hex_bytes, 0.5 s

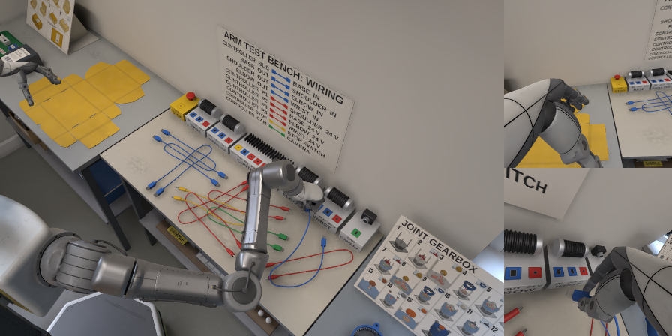R 185 1122 695, -2 100 -5, 99 2 10, 2, tips 17 39 133, 17 65 135, 7 49 67, -11 47 60. L -724 936 1055, 39 90 -19, -43 0 -90, 104, tips 9 10 133, 25 -112 135, 6 -113 135, -11 -113 131. Base. Camera 2058, 0 79 61, 100 0 0

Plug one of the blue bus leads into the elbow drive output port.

9A978D76873D45453BFFF7EC7978337E686783A801806800800800800800800800800800800000800800800800800800800800800800800800800800800
